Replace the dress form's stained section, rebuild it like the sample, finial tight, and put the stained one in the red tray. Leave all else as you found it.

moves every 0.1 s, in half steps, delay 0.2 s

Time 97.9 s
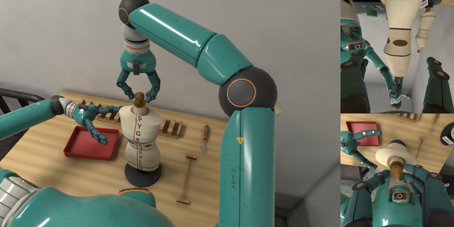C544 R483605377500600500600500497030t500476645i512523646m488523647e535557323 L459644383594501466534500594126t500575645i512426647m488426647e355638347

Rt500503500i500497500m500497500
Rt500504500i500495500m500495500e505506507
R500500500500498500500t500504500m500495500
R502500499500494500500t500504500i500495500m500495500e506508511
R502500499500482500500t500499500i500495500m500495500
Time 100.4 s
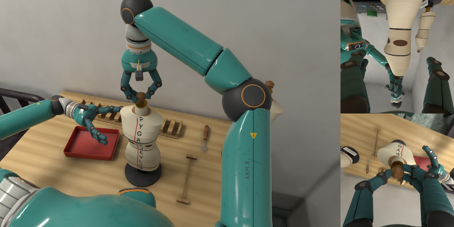C544 R483605377500600500403500476019t500481645i512517646m488516646e541570335 L459644383594501466534500594126t500575645i512426647m488426647e355638347

R498498501500390500500e497496497
R498498501500390500500e498494494
R500500500502390499500
R497498499502390499500e498508505
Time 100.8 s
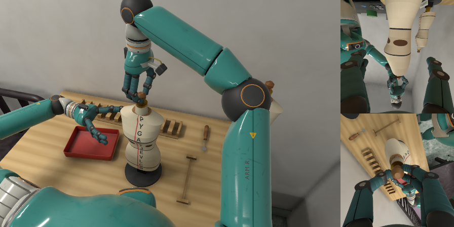C544 R483605377500600500452500412019t500481645i512517646m488516646e540570334 L459644383594501466534500594126t500575645i512426647m488426647e355637347

R498500501500390500500
R500498500502390499500e499512509
R500500500502398499500
R500498500500436500500
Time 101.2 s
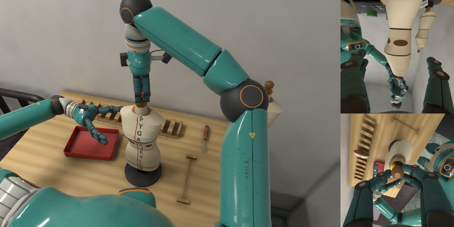C544 R483605377500600500533500406019t500481645i512517646m488516646e540572336 L459644383594501466534500594126t500575645i512426647m488426647e355638347

R500498500500478500500
R500500500500496500500
hold
Rt500510497i500492498m500494499
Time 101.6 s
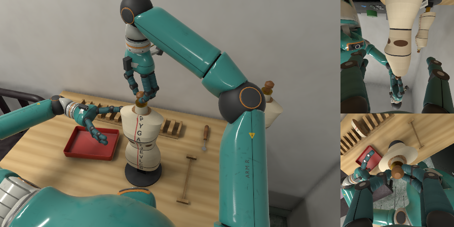C544 R483605377500600500574500432019t500481645i512517646m488516646e540575337 L459644383594501466534500594126t500575645i512426647m488426647e355638347

R500498500500502500500t500503499i500497499m500498499
R500498500500512500500t500499500i500501500m500501500
R500500500500552500500t500498500i500502500m500502500e500488494
R501500502500592500500t500497500i500503500m500503500
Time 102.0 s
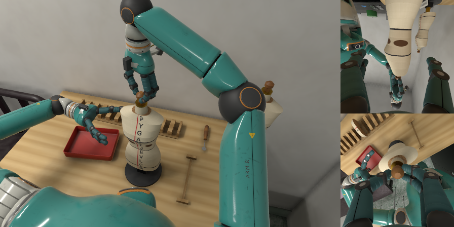C544 R483605377500600500573500432020t500480645i512518647m488517646e540575337 L459644383594501466534500594126t500575645i512426647m488426647e355638347

R501500502500608500500e497472482
R500500500498612501500e495464476
R502498499498614501500
R503502501498614501500i500501500m500501500e497480486
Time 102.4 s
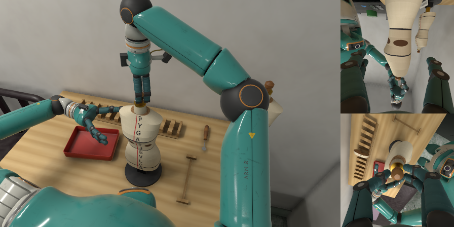C544 R483605377500600500514500401026t500477645i512521647m488520646e540571335 L459644383594501466534500594126t500575645i512426647m488426647e355638347

R501500502500612500500
R500500500500612500500
R501500497500612500500e494480485 Le500500500
R501500497500614500500
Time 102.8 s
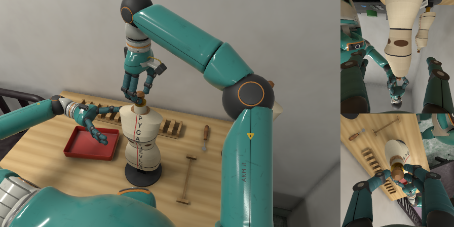C544 R483605378500600500434500425028t500477645i512522647m488521646e539566331 L459644383594501466534500594126t500575645i512426647m488426647e355638347

R501498497498614501500
R500500500498612501500
R500500500500612500500e489480483
R499500498500612500500
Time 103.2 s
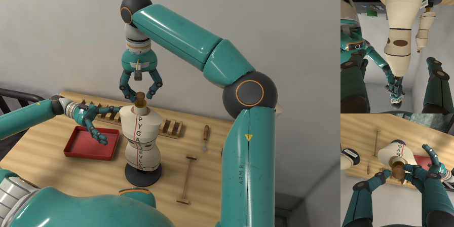C544 R483605377500600500400500501028t500477645i512522647m488521647e538562328 L459644383594501466534500594126t500575645i512426647m488426647e355638347

R499500498500610500500e487480481
R499502498498610501500
R497500499498610501500e496496495
R498500501500612500500e501504504
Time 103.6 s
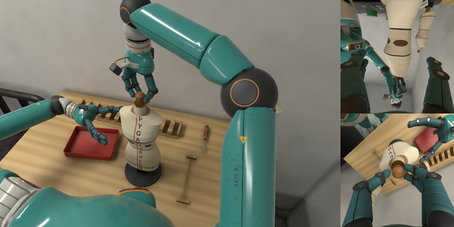C544 R483605377500600500434500575028t500477645i512522647m488521646e536558324 L459644383594501466534500594126t500575645i512426647m488426647e355638347

R500500500500612500500m500501500
R500498500500614500500i500501500e499498498
R497498499500614500500e502504506
R498502501498612501500m500501500
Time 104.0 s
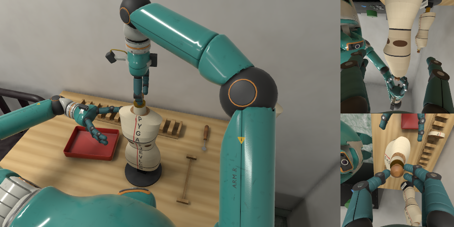C544 R483605377500600500513500599028t500477645i512522647m488522646e535557324 L459644383594501466534500594126t500575645i512426647m488426647e355638347

R501502502498612501500e498500501
R498498501500614500500e498500501
R498500501499614498500
R501500502499608498500e498502501
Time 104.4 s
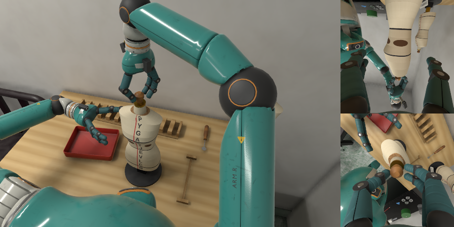C544 R483605377499600500584501555029t500476645i512523647m488523647e535558324 L459644383594501466534500594126t500575645i512426647m488426647e355638347

R501500502500570500500
hold
R500500500500504500500
hold
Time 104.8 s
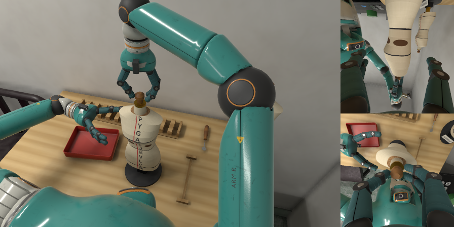C544 R483605377500600500600500495029t500476645i512523647m488523647e535558324 L459644383594501466534500594126t500575645i512426647m488426647e355638347

Rt500503500i500496500m500497500
Rt500505500i500495500m500495500
R500500500500498500500i500495500
Rt500505500i500495500m500495500
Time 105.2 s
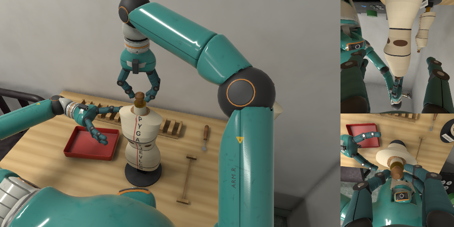C544 R483605377500600500600500494027t500477645i512521647m488522647e534558324 L459644383594501466534500594126t500575645i512426647m488426647e355638347

R500500500500496500500t500500499i500495500m500500499
R500500500500484500500t500501500i500499500m500499500
R500502500500468500500t500507498i500496499m500495499
R502500499500438500500t500512496i500494497m500492498
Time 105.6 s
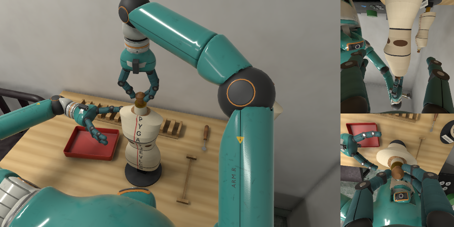C544 R483605377500600500600500498022t500479646i512517647m488519647e534558324 L459644383594501466534500594126t500575645i512426647m488426647e355638347

R502500499500408500500
R502500499500394500500i500493497m500491497
R502498499500390500500e509516514
R502498499500388500500
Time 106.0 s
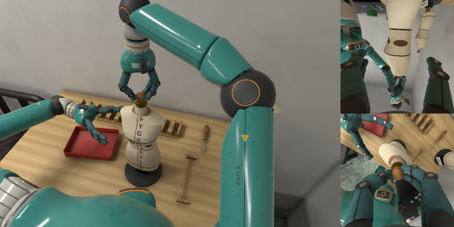C544 R483605377500600500587500549019t500481645i512516646m488519647e536561327 L459644383594501466534500594126t500575645i512426647m488426647e355638347

R502498499501388502500i500494498
R502498499501390502500e509516514
R503498501502390499500
R502498499502390499500
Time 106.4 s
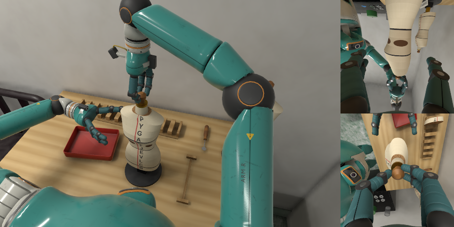C544 R483605377500600500521501598019t500481645i512516646m488519647e539565331 L459644383594501466534500594126t500575645i512426647m488426647e355638347

R500498500500390500500e502516512
R501498502500390500500
R500498500500388500500e498514511
R502500499500388500500t500511496i500493498m500490497e501502502
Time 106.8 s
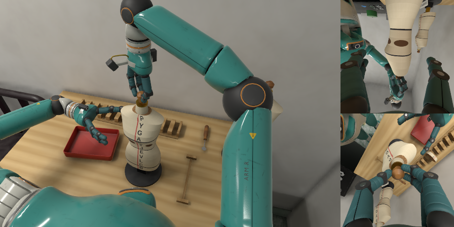C544 R483605377500600500442500581019t500481645i512516646m488519647e540569333 L459644383594501466534500594126t500575645i512426647m488426647e355638347

R501500502502390499500
R501500502502390499500e496498501
R499498503499390498500
R501498502499390498500e496500500
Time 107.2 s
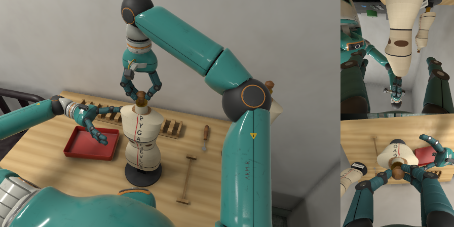C544 R483605377499600500401499511019t500481645i512516646m488519647e541571335 L459644383594501466534500594126t500575645i512426647m488426647e355638347

R501500502500390500500e499494496
R500498500502388499500e499494496
R498498501502388499500e496498500
R498500501500390500500e497504503
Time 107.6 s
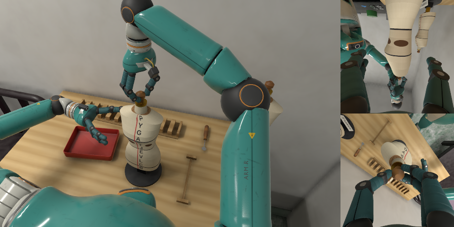C544 R483605378500600500425499433019t500481645i512516646m488519647e540570334 L459644383594501466534500594126t500575645i512426647m488426647e355638347

R498500501500390500500e496500501
R500498500502388499500t500512496m500489497
R499498498502388499500e498508507
R500500500500390500500i500492497m500489496
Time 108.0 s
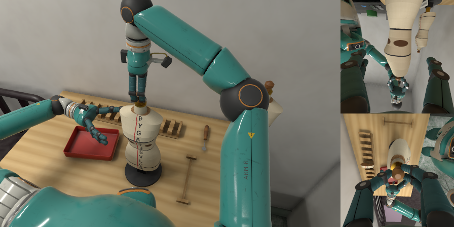C544 R483605378500600500500500400019t500481645i512516646m488519647e540571335 L459644383594501466534500594126t500575645i512426647m488426647e355638347

R498498501502394499500
R498498501502430499500t500513495e500508504
hold
R502498499500496500500m500488496
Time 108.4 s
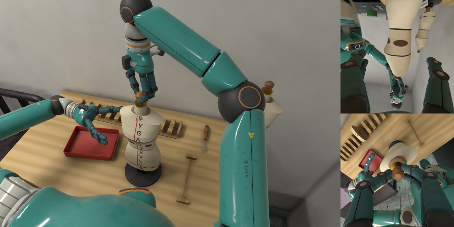C544 R483605378500600500571500429019t500481646i512516646m488518647e539574337 L459644383594501466534500594126t500575645i512426647m488426647e355638347

hold
hold
hold
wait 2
R499498498
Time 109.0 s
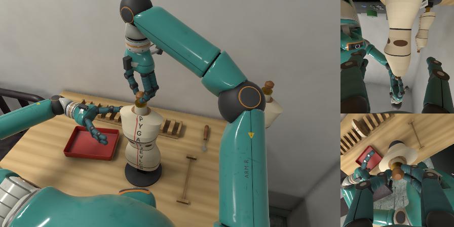C544 R483605378500600500574500433019t500481645i512516646m488518647e540574337 L459644383594501466534500594126t500575645i512426647m488426647e355638347

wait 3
R500498500500502500500t500508498i500495499m500493498
R500498500500512500500t500501500i500499500m500499500
R500498500500550500500t500499500i500501500m500501500
R499498498500592500500t500498500i500503500m500503500e498484490
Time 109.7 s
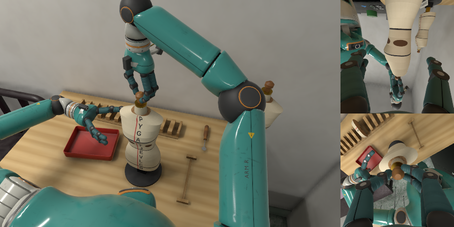C544 R483604377500600500573500431019t500481646i512516647m488519647e540574337 L459644383594501466534500594126t500575645i512426647m488426647e355638347

R499498498500610500500t500497499i500504499m500503499
R499500498498612501500t500497500i500504500m500503500e501480485
R500504500498612501500t500497500i500503500m500502500
R500500500500614500500i500503500
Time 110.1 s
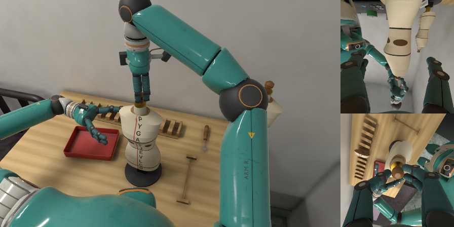C544 R482604377500600500514500401025t500478646i512519646m488522647e539571335 L459644383594501466534500594126t500575645i512426647m488426647e355638347

R499498498500614500500t500499500e496478484
R502500499498612501500i500502500
R502500499500612500500
R500502500500614500500e496480484
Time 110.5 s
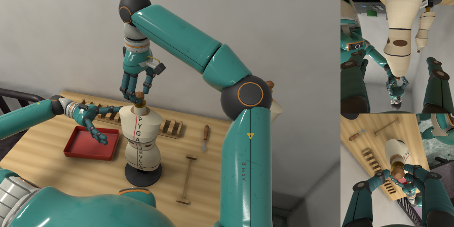C544 R483604377500600500434500425030t500476646i512522646m488523647e539567332 L459644383594501466534500594126t500575645i512426647m488426647e355638347

R499500498500614500500
R499498496498612501500e493478481 Le498500501
R499504498498612501500
R500500500500614500500e492480479
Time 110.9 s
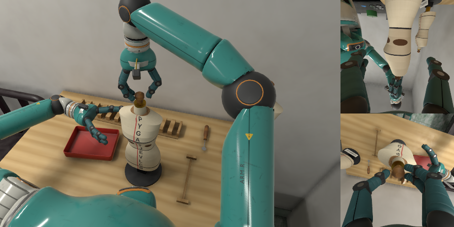C544 R483604377500600500400500501030t500476646i512523646m488523647e538563329 L459644383594501466534500594126t500575645i512426647m488426647e355637347

R499494498500612500500
R499500498500612500500
R499502498500614500500
R498500501500614500500e497494492
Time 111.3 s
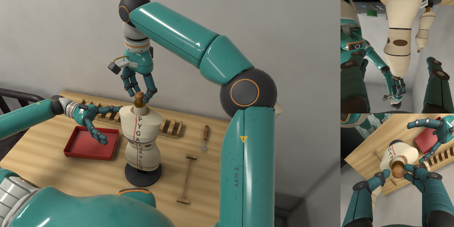C544 R483604377500600500435500576030t500476646i512523646m488523647e536559325 L459644383594501466534500594126t500575645i512426647m488426647e355638347

R498500501500612500500e498500501
R498500501498612501500e499502503
R500500500498614501500e501504504
R500500500500614500500e501502504
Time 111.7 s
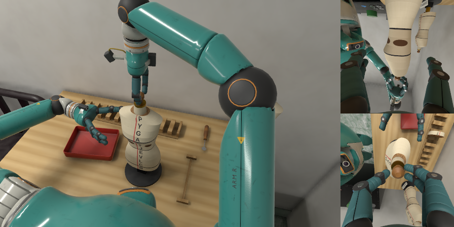C544 R482604377500600500515500599030t500476646i512523646m488523647e535557323 L459644383594501466534500594126t500575645i512426647m488426647e355638347

R498500501499612498500
R498498501500612500500e498500501
R499502503500614500500
R501502502500606500500e503502501
